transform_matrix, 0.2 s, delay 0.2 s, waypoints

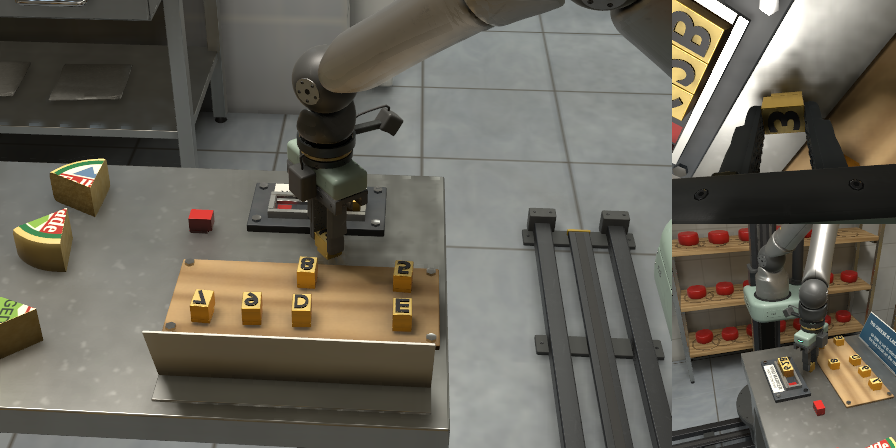R 562 -18 886, 1 0 -100, -61 80 0, 29. Camera 470 1041 1683, 6 -80 -59, -100 -7 -1
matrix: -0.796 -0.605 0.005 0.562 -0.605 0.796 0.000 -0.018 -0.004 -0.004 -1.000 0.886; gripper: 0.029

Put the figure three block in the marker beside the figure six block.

matrix: -0.801 -0.598 0.006 0.562 -0.598 0.801 -0.001 -0.018 -0.005 -0.005 -1.000 0.920; gripper: 0.020
